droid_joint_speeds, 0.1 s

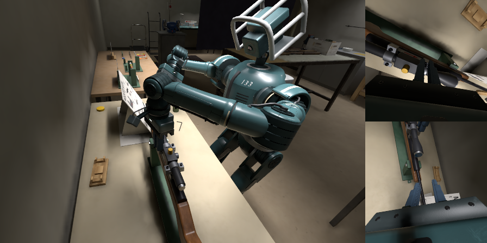R joints 87 46 -62 125 -103 73 -20, 448 -64 297, 51 51 -69, 81 -2 59, 30. L joints 108 35 -97 82 -76 96 60, 523 187 236, 0 0 -100, 23 -97 0, 9. Torso joints 332. Base. Camera 622 625 629, -31 -77 -55, -94 33 7

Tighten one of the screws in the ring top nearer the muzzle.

[0.00, 0.00, 0.00, 0.00, 0.00, 0.00, 0.00, 0.73, -0.10, -0.02, 0.15, -0.02, -0.08, 0.06, -1.55, 1.00, 0.000, 0.000, 0.000, 0.00]
